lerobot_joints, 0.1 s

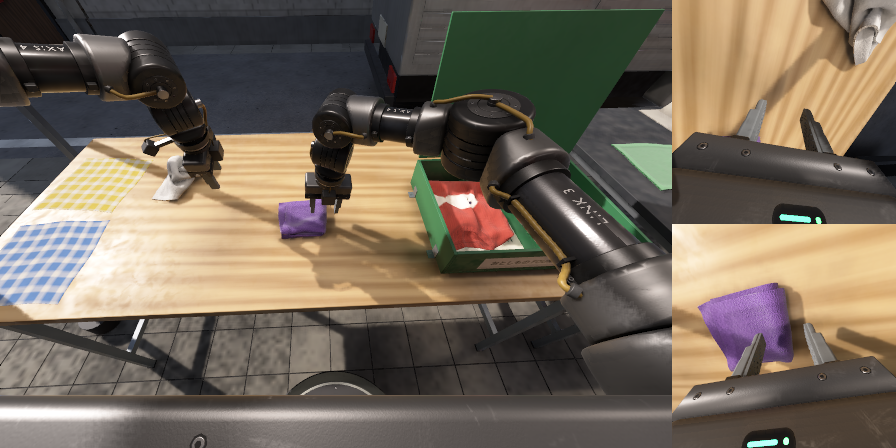R joints 90 -3 -99 68 -73 -1 157, 586 31 855, 12 12 -98, 8 -99 -12, 55. L joints 112 32 -121 91 -67 3 65, 624 313 941, 25 9 -96, 96 11 26, 48. Torso joints 686. Base. Head 0 52. Camera 126 0 1375, 61 0 -79, 0 -100 0
{"right_j1.pos": 90.3, "right_j2.pos": -2.8, "right_j3.pos": -99.0, "right_j4.pos": 68.2, "right_j5.pos": -72.6, "right_j6.pos": -1.0, "right_j7.pos": 157.5, "right_grip.pos": 50, "left_j1.pos": 111.9, "left_j2.pos": 32.3, "left_j3.pos": -121.5, "left_j4.pos": 91.5, "left_j5.pos": -66.8, "left_j6.pos": 2.7, "left_j7.pos": 64.9, "left_grip.pos": 44, "t1.pos": 686.2, "forward.pos": 0.0, "left.pos": 0.0, "turn_left.pos": 0.0, "pan.pos": 0.0, "tilt.pos": 52.0}

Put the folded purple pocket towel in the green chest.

{"right_j1.pos": 89.2, "right_j2.pos": -2.8, "right_j3.pos": -99.4, "right_j4.pos": 67.3, "right_j5.pos": -71.9, "right_j6.pos": -1.1, "right_j7.pos": 156.6, "right_grip.pos": 50, "left_j1.pos": 111.9, "left_j2.pos": 32.2, "left_j3.pos": -121.5, "left_j4.pos": 91.5, "left_j5.pos": -66.8, "left_j6.pos": 2.7, "left_j7.pos": 65.0, "left_grip.pos": 44, "t1.pos": 686.2, "forward.pos": -0.1, "left.pos": 0.0, "turn_left.pos": 0.0, "pan.pos": -0.1, "tilt.pos": 52.0}
